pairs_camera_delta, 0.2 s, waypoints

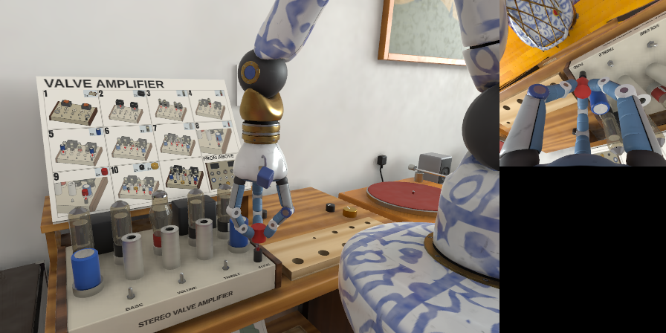R 15 104 536, -2 97 25, -89 -13 44, 19, tips 0 -18 146, 16 9 145, -14 8 145. Base. Camera 1151, 1 -97 -25

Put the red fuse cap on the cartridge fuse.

position x=+0 y=+3 z=+0 rotation rx=-1.1 ry=-0.1 rz=+0.4 grip=-15 thumb thumb_x=+0 thumb_y=+19 thumb_z=-10 index index_x=-22 index_y=-15 index_z=-15 middle middle_x=+21 middle_y=-15 middle_z=-14 | base forward=+0 left=+0 turn_left=+0.0
